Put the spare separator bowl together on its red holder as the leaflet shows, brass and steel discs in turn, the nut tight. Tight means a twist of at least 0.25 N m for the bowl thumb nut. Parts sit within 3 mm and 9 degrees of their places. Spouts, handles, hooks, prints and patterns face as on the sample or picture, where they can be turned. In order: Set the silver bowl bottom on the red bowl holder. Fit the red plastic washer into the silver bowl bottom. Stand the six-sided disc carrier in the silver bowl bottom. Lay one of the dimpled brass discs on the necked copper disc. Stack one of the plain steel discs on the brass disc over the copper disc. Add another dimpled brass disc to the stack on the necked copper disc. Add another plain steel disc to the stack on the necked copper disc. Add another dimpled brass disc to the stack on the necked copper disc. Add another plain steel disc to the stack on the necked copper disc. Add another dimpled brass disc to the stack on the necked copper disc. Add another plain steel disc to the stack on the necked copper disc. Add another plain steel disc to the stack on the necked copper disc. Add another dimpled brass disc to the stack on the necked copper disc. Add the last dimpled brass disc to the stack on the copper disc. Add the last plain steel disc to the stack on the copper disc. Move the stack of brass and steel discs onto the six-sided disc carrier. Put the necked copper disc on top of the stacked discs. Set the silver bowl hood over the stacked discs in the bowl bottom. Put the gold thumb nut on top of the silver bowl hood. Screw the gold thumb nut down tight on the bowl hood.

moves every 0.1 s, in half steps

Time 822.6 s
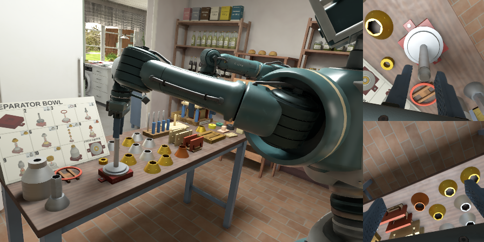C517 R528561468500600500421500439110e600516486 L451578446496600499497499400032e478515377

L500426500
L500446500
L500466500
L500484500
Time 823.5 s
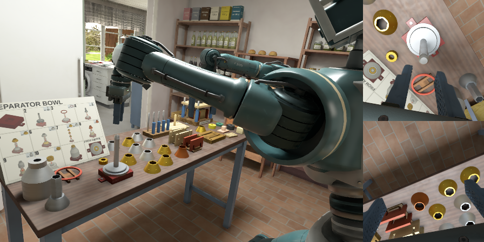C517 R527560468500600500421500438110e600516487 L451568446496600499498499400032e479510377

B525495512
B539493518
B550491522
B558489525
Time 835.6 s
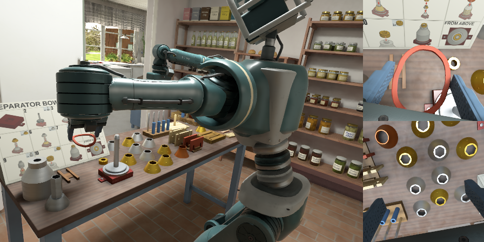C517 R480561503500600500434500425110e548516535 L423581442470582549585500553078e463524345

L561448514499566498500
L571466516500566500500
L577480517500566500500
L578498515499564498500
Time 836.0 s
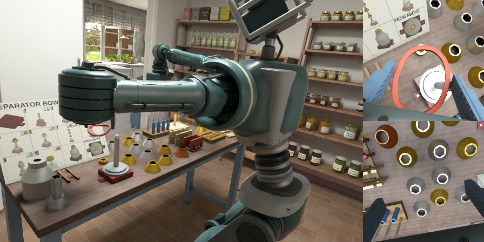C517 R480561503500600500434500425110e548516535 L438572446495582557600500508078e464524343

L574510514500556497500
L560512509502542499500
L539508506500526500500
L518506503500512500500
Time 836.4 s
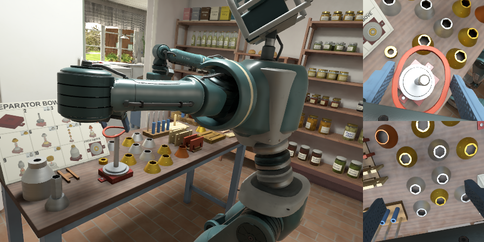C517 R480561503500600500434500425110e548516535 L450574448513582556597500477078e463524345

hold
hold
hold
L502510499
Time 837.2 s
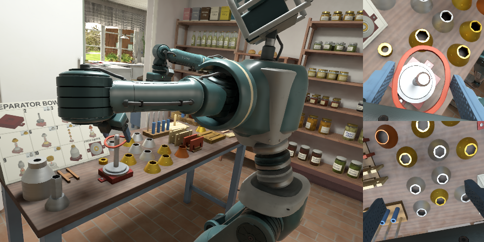C517 R480561503500600500434500425110e548516535 L451585448514581557597500476078e463525345

L500574500e490500516
L500572500
L502572499
L502566499
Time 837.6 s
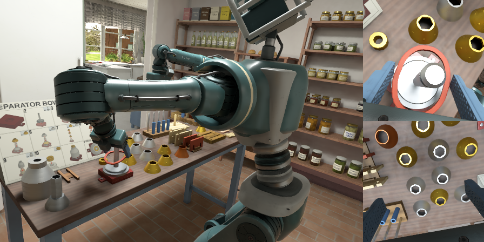C517 R480561503500600500434500425110e548516535 L451601448514581556597500476078e460526349

L500558500500500500504
L500544500
L500530500
L500518500
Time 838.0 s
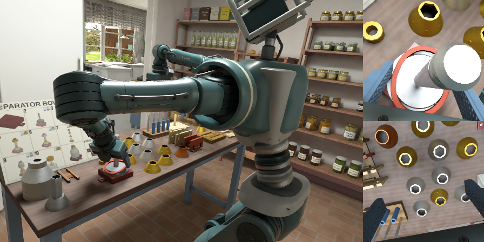C517 R480561503500600500434500425110e548516535 L451609448514581556597500476082e458528352

L500512500
hold
L500504500500500500517
L499502498
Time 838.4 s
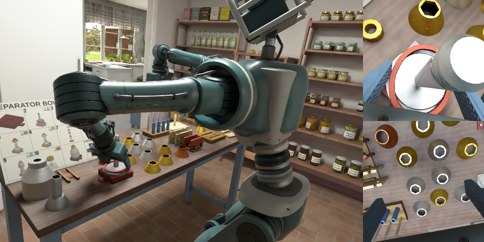C517 R480561503500600500434500425110e548516535 L451610448514581557597500476089e457529353

hold
hold
hold
hold
L499488493
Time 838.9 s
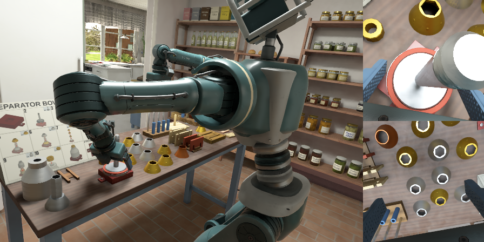C517 R480561503500600500434500425110e548516535 L451610448514581557597500476099e457529353

L497474487
L494450474
L488436461500502500460
L475438442500508500460
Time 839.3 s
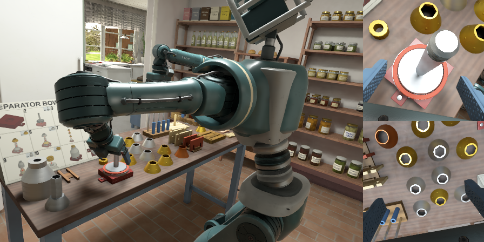C517 R480561503500600500434500425110e548516535 L449601442514581557597500475094e463528345

L461452428500518500460
L444470414499528498468
L432482400499534498500
L426488393499538498500
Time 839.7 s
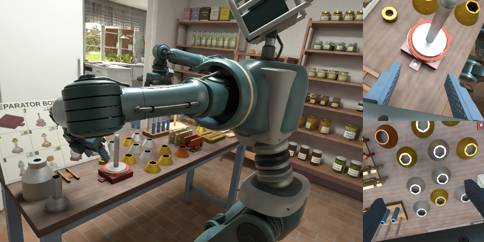C517 R480561503500600500434500425110e548516535 L438593424524581553591500459058e469528338

L427490394498538501500
L432492403498534501500
L440494417497530500500
L458498441497522500500
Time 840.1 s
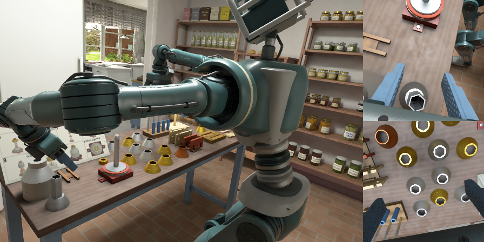C517 R480561503500600500434500425110e548516535 L424591404536582545578500438053e466528341

L475500464500514500500
L487500482
L495500494498502501500
hold
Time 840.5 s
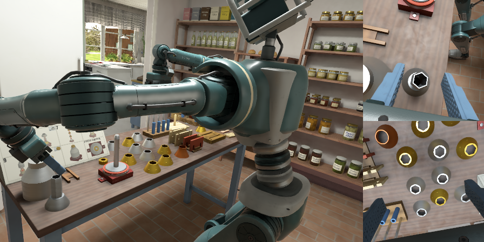C517 R480561503500600500434500425110e548516535 L421591399539582543574500433053e465528343

hold
L500512503500498500486
L500524503
L501540502497498500500
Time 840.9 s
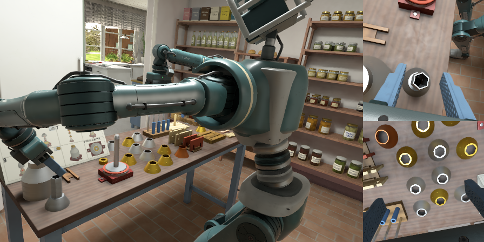C517 R480561503500600500434500425110e548516535 L421593399538582543574500433044e464528343

L500550500
L500552500
L500546500
L502534499
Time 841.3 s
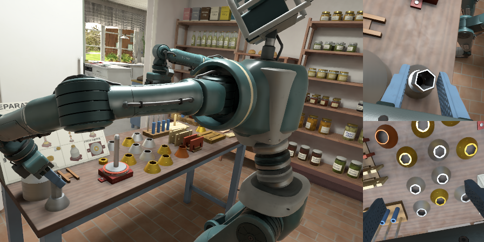C517 R480561503500600500434500425110e548516535 L421603399538582542575499434039e462529346

L500522500
L500512500
hold
hold
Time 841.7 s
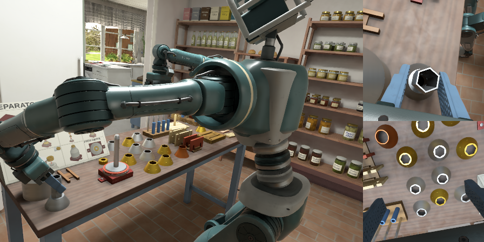C517 R480561503500600500434500425110e548516535 L421607399538582542575499434039e462530347

L500498500500500500483
hold
hold
hold
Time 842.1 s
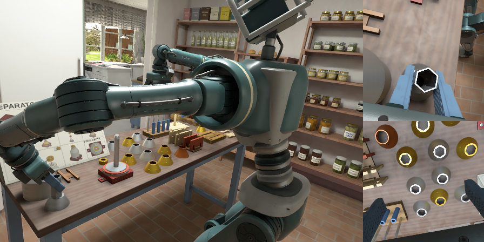C517 R480561503500600500434500425110e548516535 L421606399538582542575500434027e462530347

hold
hold
L500500500500500500495
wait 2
L500490500
L500476500
L507450502
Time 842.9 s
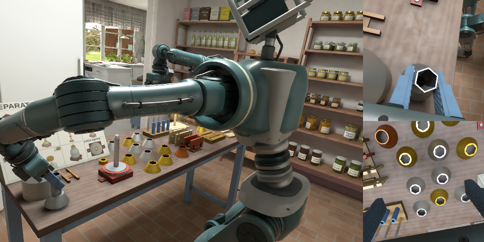C517 R480561503500600500434500425110e548516535 L421603399538582542575499434027e462530346

L517430504
L531416518502510499500
L543412539502522499500
L544418565500540500500
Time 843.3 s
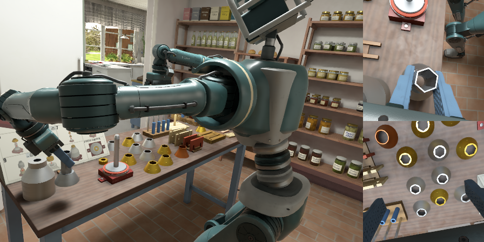C517 R480561503500600500434500425110e548516535 L428586405542582538567500426027e466528341

L537430581500554500500
L532438591502562499500e445476580
L530440592502562499500e444468594
L529440591502562499500
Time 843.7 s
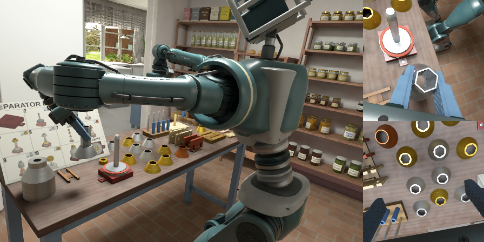C517 R480561503500600500434500425110e548515535 L435573424555582516529500404027e456523356

L526442587500560500500
L522448579500554500500
L518458565500544500500
L513472544500530497500
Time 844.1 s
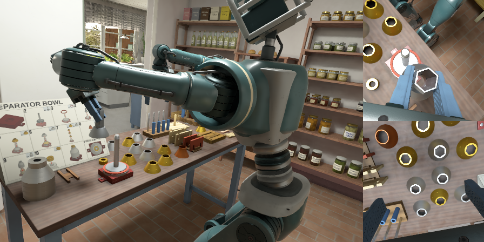C517 R480561504500600500434500425110e548516535 L440563439557582495493499400027e449518377

L508482528502518499500
L503490513500508500500
hold
L500498500500500500500
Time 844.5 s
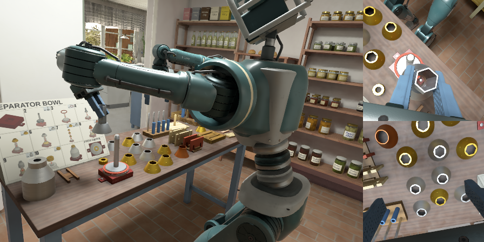C517 R480561503500600500434500425110e548516535 L441562441557582492487499401027e448517382

hold
L502500499
L513500503
L525502508
L538502515503500500500
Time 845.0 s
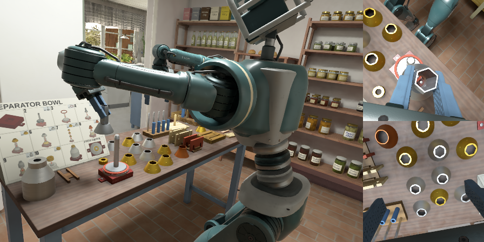C517 R480561503500600500434500425110e548516535 L443562442557582492487500401027e448517381

L547502515
L540502513
L529502510
L516506507
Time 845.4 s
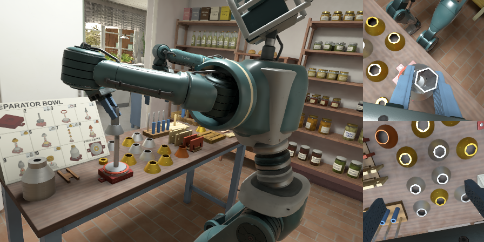C517 R480561503500600500434500425110e548516535 L451563445557582493487501401027e448518379

L511512504
L504516502
L500518500e500500500
L500518500e500500500
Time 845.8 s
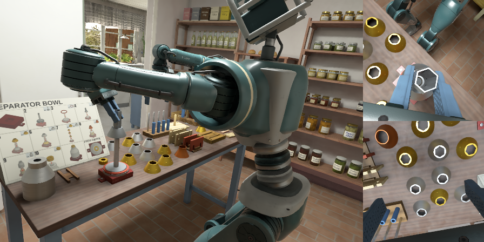C517 R480561503500600500434500425110e548516535 L453566445557582493487501401027e448518379

L500516500e500502500
L500522500
L500526500
L500536500
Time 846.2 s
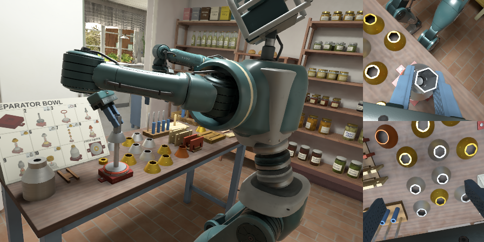C517 R480561503500600500434500425110e548516535 L453571446557582493487501401027e448520380

L500542500
L500546500
L500544500
L502544499
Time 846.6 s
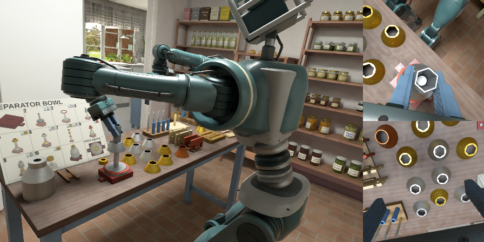C517 R480561503500600500434500425110e548516535 L453580446557582493487501401027e448523380

L502546499
L500546500
L500544500500502500500e498512507
L500542500e499510508
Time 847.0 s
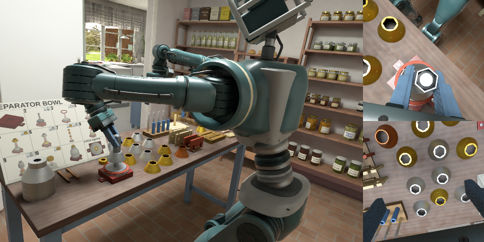C517 R480561503500600500434500425110e548516535 L453590446557582493487501401027e448527382

L500536500e499510508
L500528500
L500518500
hold
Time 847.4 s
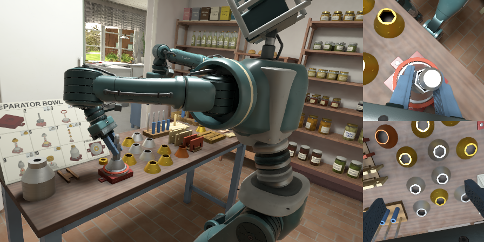C517 R480561503500600500434500425110e548515535 L453597446556582493486501401027e447529383

hold
hold
L500502500500500500513
hold
hold
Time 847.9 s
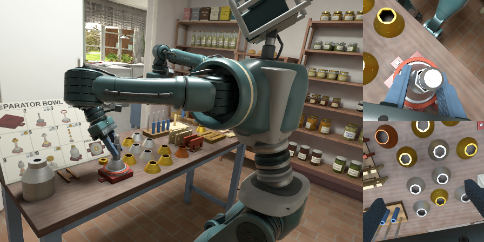C517 R480561503500600500434500425110e548515535 L453597446556582493486501401039e447529383

hold
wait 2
L494490500
L487476500
L475456505
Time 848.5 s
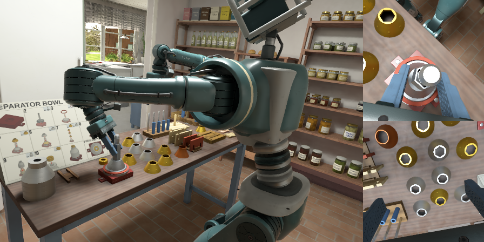C517 R480561503500600500434500425110e548515535 L451595446556582493486501401040e447528383

L468438506500500500461
L467424504
L474418503500504500500
L502416514500508500500e500464516
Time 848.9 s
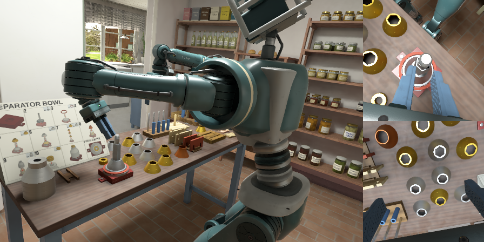C517 R480561503500600500434500425110e548515535 L445580446556582493485501401018e447524384

L534424529500514500500e501462523
L564458542499516498500
L582502551499514498500
L585544554499514498500
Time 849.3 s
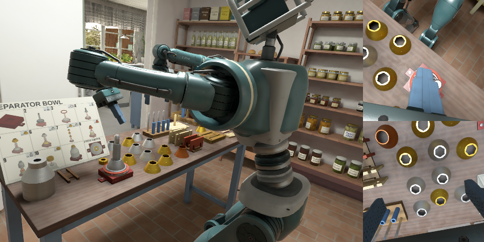C517 R480561503500600500434500425110e548516535 L457571455556582487475501403000e447519391

L578570549500516500500
L564592542500516500500e501536557
L550602531500512500500e503540553
L539598525502510499500e506540547
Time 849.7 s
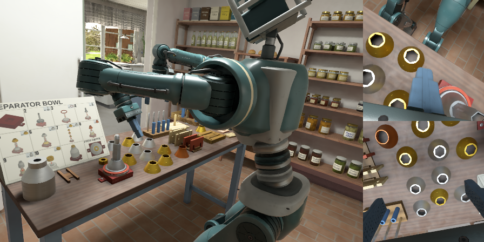C517 R480561503500600500434500425110e548515535 L471589464554582480465500406000e447526402

L531582518502510499500e507540536
L520556515501508502500
L512536508
L504516505
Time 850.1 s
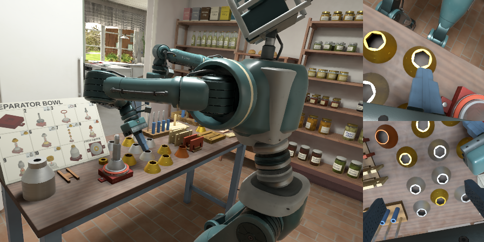C517 R480561503500600500434500425110e548516535 L475602467552582477460500408000e449532408

L503506500500500500500
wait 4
L500498500
hold
hold
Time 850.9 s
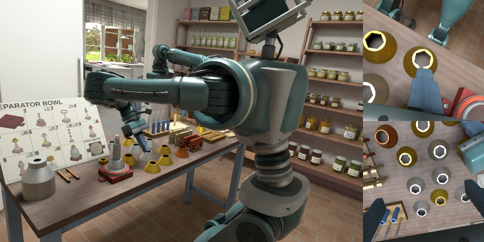C517 R480561503500600500434500425110e548516535 L476602467552582477460500408000e449533409

hold
L507504499
L516512494
L531522487
L540528485
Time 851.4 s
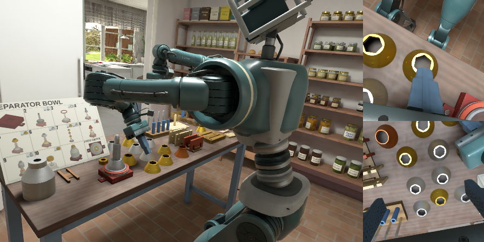C517 R480561503500600500434500425110e548516535 L479605466552582477460500408000e449534408

L535532486500498500500
L524530491
L512524495
L504518499
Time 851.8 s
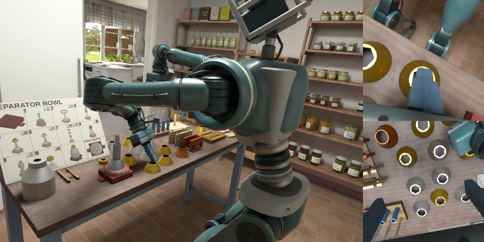C517 R480561503500600500434500425110e548516535 L485611464553582478461500408000e449537407

L500510500
L499504498500500500511
hold
L500500500
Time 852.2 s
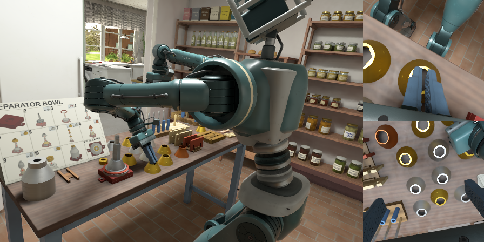C517 R480561503500600500434500425110e548516535 L485612464553582478461500408009e449538407

hold
hold
hold
R511500507
R524498516 L500498500
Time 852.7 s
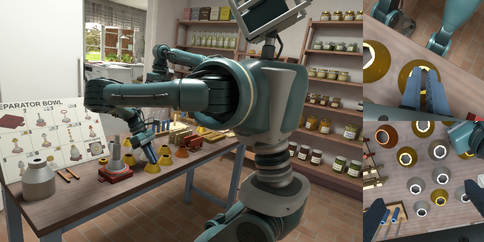C517 R481561504500600500434500425110e548516535 L485612464553582478461500408009e449538407

R544496531 L500490500
R566494544 L500476503
R586492556 L504454507500498500500e497474503
R599490565 L513440518500496500500e497466503
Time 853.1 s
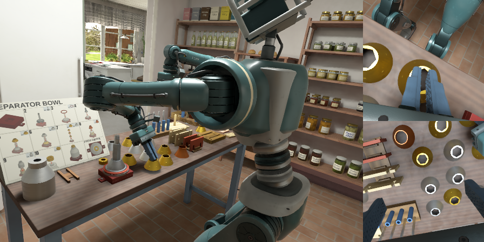C517 R494560512500600500434500425110e561516545 L485607464553582478461500408009e449535407

R605490569 L529444544500490500500e502474522
R606490570 L548456572500484500500e510486546
R603490570 L560476590500482500500e520498570
R605490572 L564492592500482500500e526506577
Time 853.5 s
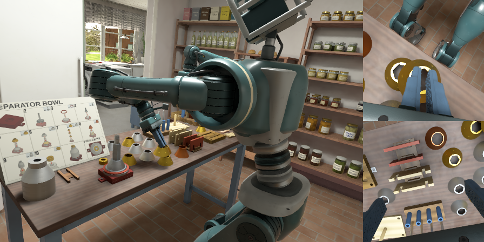C517 R516557527500600500434500425110e584517554 L494598477554582483470500404009e451532416

R603490570 L558500582502484499500e527506569
R605490569 L547500568502486499500
R603490567 L531500547500490500500
R602490568 L519500529
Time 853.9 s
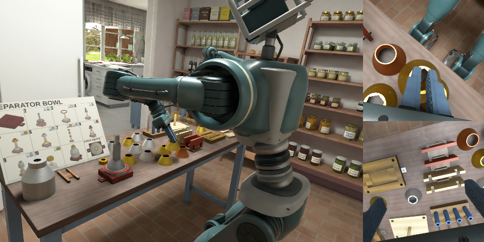C517 R538555542500600500434500425110e609519555 L504598492556582488480500402009e456533428

R591492562 L509500514500498500500
R578494552
R554496536
R534496521
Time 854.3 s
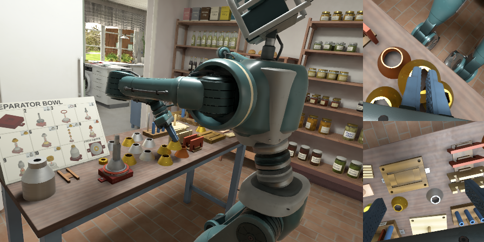C517 R554554552500600500434500425110e626522551 L505598494556582489481500402009e457533430

R515498511
hold
R500500500
hold
hold
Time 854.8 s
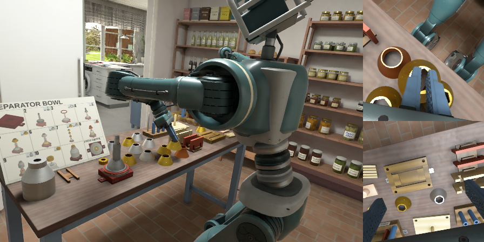C517 R556554554500600500434500425110e627522551 L505598494556582489481500402009e457533430

hold
L505500506
L513500515
L526502531
L535502541
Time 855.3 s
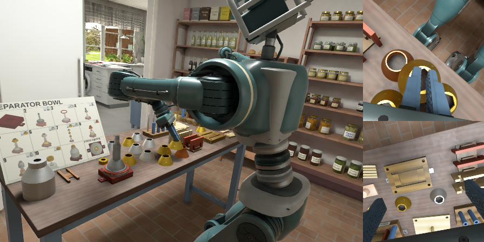C517 R556554554500600500434500425110e627522551 L508598497556582489481500402009e459534433

L537504544
L535508541500498503500
L524520529
L514530517
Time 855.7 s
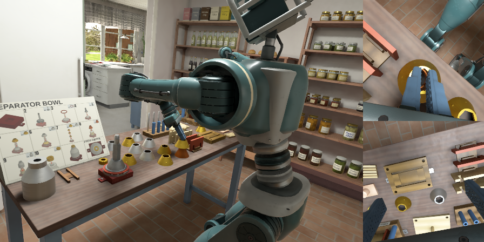C517 R556554554500600500434500425110e627522551 L515600505556582489481499402009e465536441

L504534507
L501530502
L500524500
L500514500
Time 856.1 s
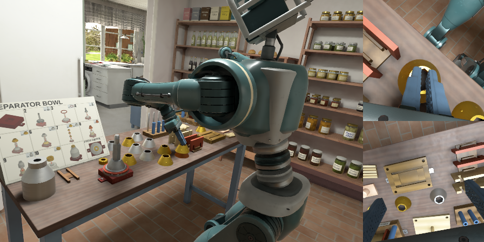C517 R556554554500600500434500425110e627522551 L515606506556582489482499402009e467540443

L500508500
hold
hold
L499498498500502500495
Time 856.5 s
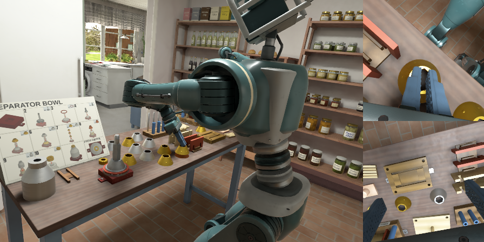C517 R556554554500600500434500425110e627522551 L515608506556582489482499402009e467540443

hold
hold
hold
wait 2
L500490500
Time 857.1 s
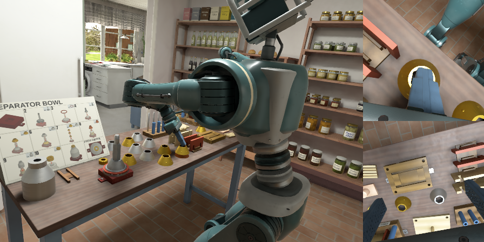C517 R556554554500600500434500425110e627522551 L515607506555582489481499402000e467540443

L497480503500496500500
L481474508500482500500
L460476515500464500500e473478471
L440484519502450499500e465480459
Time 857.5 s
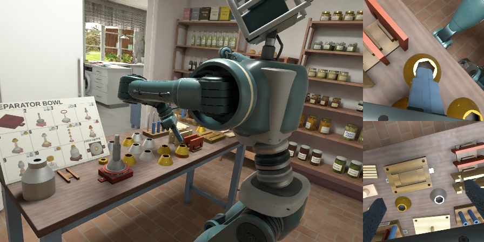C517 R556554554500600500434500425110e627522551 L509602508557582499498500400000e464537440

L430496522502440499500
L426502523500436500500
L424502525500436500500
L425500526500438500500
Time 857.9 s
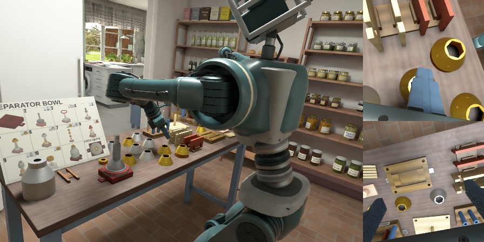C517 R556554554500600500434500425110e627522551 L494602513552582524543500410000e457535430

L424500525500438500500
L421502524501436502500
L420502523501436502500
L426500521502440499500e491472484
